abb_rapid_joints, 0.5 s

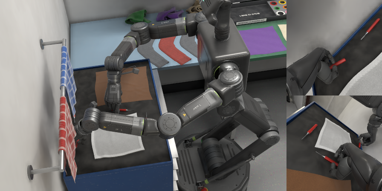R joints 84 12 -77 76 88 -63 -15, 510 93 975, 0 0 -100, 23 97 0, 11, tips 18 28 106, 17 66 108, 6 43 74, -10 40 66, -22 39 60. L joints 81 28 -57 46 64 -65 -1, 711 278 986, 0 0 -100, -97 23 0, 0, tips 18 -35 107, 19 -56 108, 6 -44 64, -10 -42 57, -22 -41 52. Torso joints 294. Base. Camera 474 1300 2286, -5 -70 -72, -99 13 -6
T_ROB_R: MoveAbsJ [83.5,11.8,-77.0,76.4,88.3,-62.6,-15.5], vmax, fine, tool0;
T_ROB_R: g_MoveTo 11.2;
T_ROB_R: Set_thumb [17.7,28.3,106.3];
T_ROB_R: Set_index [17.3,66.0,108.1];
T_ROB_R: Set_middle [6.3,43.0,73.8];
T_ROB_R: Set_ring [-10.0,40.1,65.9];
T_ROB_R: Set_little [-21.7,38.8,59.5];
T_ROB_L: MoveAbsJ [81.4,27.9,-57.2,45.7,64.2,-65.1,-1.3], vmax, fine, tool0;
T_ROB_L: g_MoveTo 0.0;
T_ROB_L: Set_thumb [17.8,-35.1,106.7];
T_ROB_L: Set_index [19.1,-55.8,107.8];
T_ROB_L: Set_middle [6.5,-44.4,64.3];
T_ROB_L: Set_ring [-10.4,-42.5,57.2];
T_ROB_L: Set_little [-21.7,-41.2,52.0];
Set_torso [294.4];
Set_base [0.0,0.0,0.0];

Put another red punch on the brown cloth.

T_ROB_R: MoveAbsJ [82.1,12.1,-77.5,76.7,87.4,-61.6,-15.8], vmax, fine, tool0;
T_ROB_R: g_MoveTo 11.3;
T_ROB_R: Set_thumb [17.6,27.8,106.4];
T_ROB_R: Set_index [17.3,65.8,108.0];
T_ROB_R: Set_middle [6.3,43.5,73.3];
T_ROB_R: Set_ring [-10.1,40.2,66.0];
T_ROB_R: Set_little [-21.5,38.8,59.5];
T_ROB_L: g_MoveTo 0.3;
T_ROB_L: Set_thumb [17.6,-39.0,104.9];
T_ROB_L: Set_index [19.9,-51.3,104.9];
T_ROB_L: Set_middle [6.4,-44.5,64.7];
T_ROB_L: Set_ring [-10.6,-42.7,57.1];
T_ROB_L: Set_little [-21.3,-41.2,51.9];
